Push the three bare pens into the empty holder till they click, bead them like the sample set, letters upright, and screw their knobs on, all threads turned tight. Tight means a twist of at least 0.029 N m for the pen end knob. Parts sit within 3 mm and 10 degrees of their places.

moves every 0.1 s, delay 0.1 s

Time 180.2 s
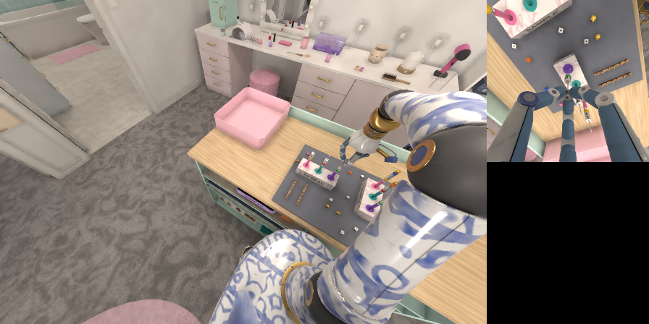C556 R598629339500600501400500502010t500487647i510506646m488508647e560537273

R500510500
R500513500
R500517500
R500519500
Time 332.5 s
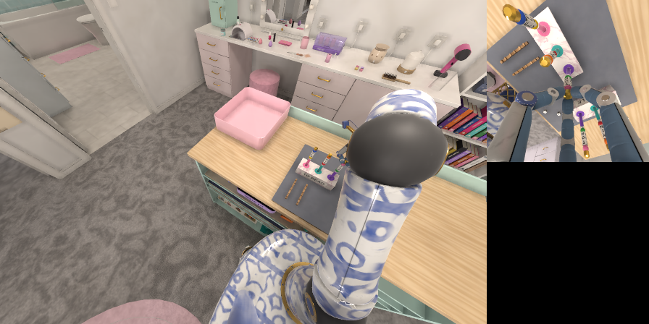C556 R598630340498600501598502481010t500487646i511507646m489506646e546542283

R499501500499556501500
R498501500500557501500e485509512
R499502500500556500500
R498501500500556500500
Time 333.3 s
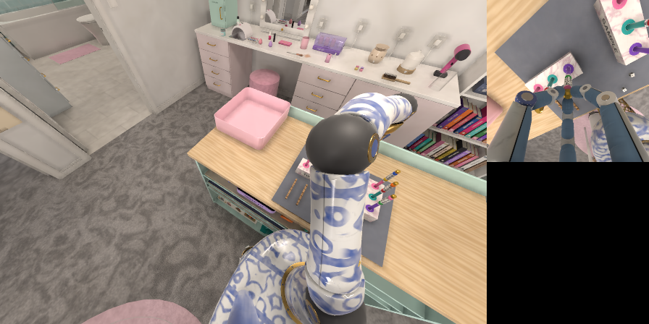C556 R597631340499600502476502403010t500486646i512506646m490506646e534549291

R500501500500534500500
R499501500500514500500
R499501500500503500500
hold
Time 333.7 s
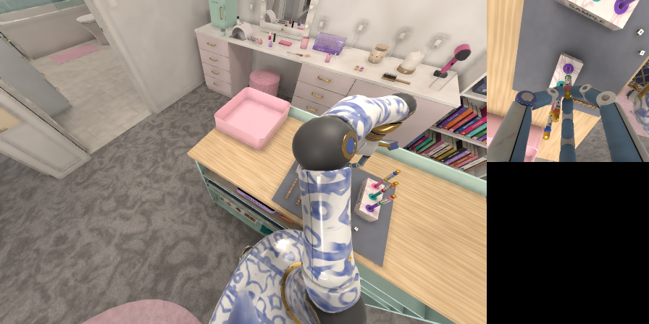C556 R597631340500600502433501426010t500486646i512506646m490505646e531553294

Rt500503499i497498499m502499499
Rt500501500i499499500m501500500
Rt500499500i501500500m499500500
Rt500499500i501501500m499501500
R500501500t500498500i502501500m498501500
Rt500498500i502502500m497502500
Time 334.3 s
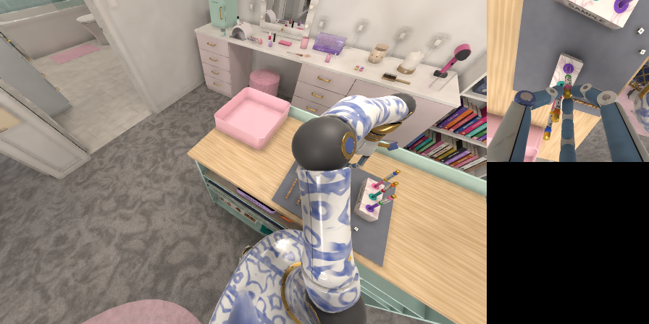C556 R597631340500600502433501426013t500484646i513507646m489506646e531553294

Rt500497500
Rt500498500i502502500m496502500
hold
Rm497502501
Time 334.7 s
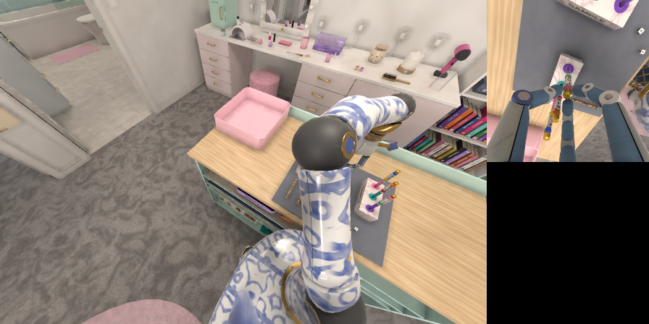C556 R597631340500600502433501426019t500481646i515508646m486508646e531553294

R500500500500496500500i501501500
R500500500500476500500t500499500e504496497
R501499500500454500500
R501499500500442500500
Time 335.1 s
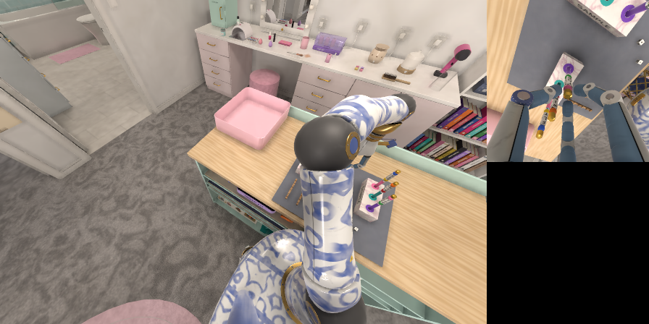C556 R597631340499600502451501413022t500481646i517509646m484509647e532552293

R501499500500440500500
R500500500500440500500
R500500500500441499500
R500499499501440500500e512491490
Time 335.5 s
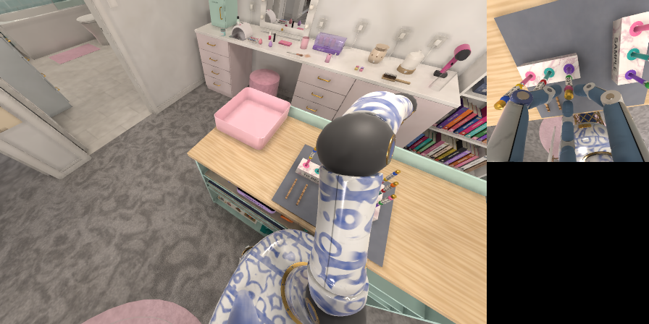C556 R597631340498600501536501407023t500480646i517509646m484509647e539547288

R500499499501440500500
R501500500500440500500
R501500500500441500500
R500500500500440500500
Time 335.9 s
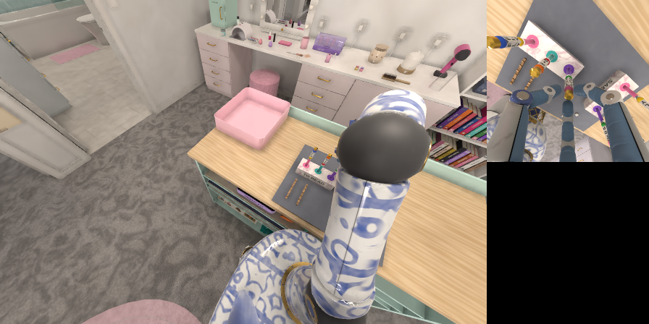C556 R597631340498600500594502467023t500480646i517509646m484509647e544543284

R500500500500440500500
R500499500500440500500
R501500500500440500500e509497494
R500500500500440500500
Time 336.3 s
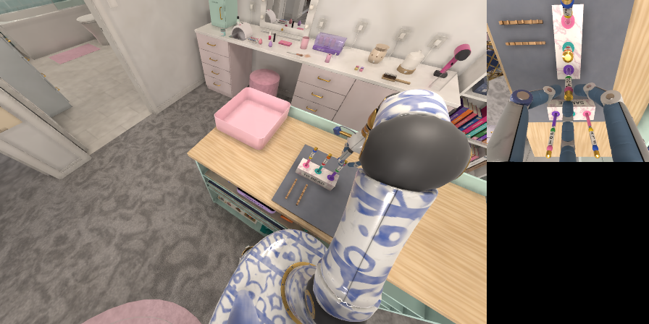C556 R597631340499600500591502542023t500480646i517509646m484509647e549541281

R500500500500440500500
R500499500500441500500
R500500500500440500500
R500500500500439500500
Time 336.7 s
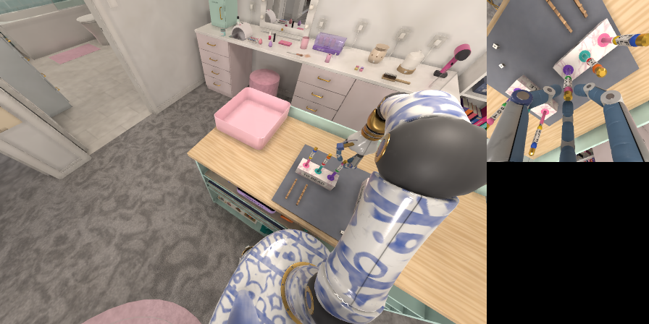C556 R597631340500600499516501599023t500480646i517509646m484509647e553539278

R500500499500439500500e506498495
R500499499500440500500
R500500500500441500500
R501500500500440500500
